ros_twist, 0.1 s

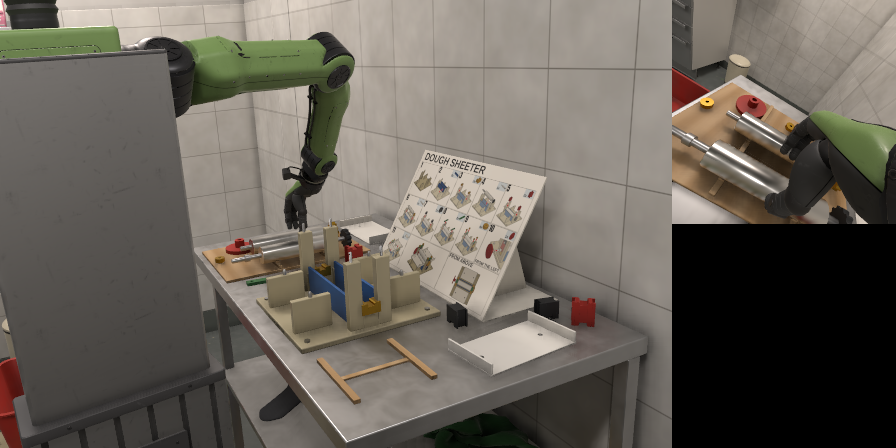R 406 -559 92, 1 9 -100, 99 -13 0, 55, tips 15 12 124, 21 82 125, 4 82 125, -12 82 121. Base. Camera -917 122 533, 82 -50 -28, -53 -84 -6

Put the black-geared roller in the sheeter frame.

twist: {linear: {x: -0.008, y: 0.003, z: -0.064}, angular: {x: 0.00, y: 0.00, z: 0.00}}
gripper: {position: 0.056}
thumb: {thumb_x: 0.000, thumb_y: 0.000, thumb_z: 0.000}
index: {index_x: 0.000, index_y: 0.000, index_z: 0.000}
middle: {middle_x: 0.000, middle_y: 0.000, middle_z: 0.000}
ring: {ring_x: 0.000, ring_y: 0.000, ring_z: 0.000}
cmd_vel: {linear: {x: 0.000, y: 0.000}, angular: {z: 0.00}}
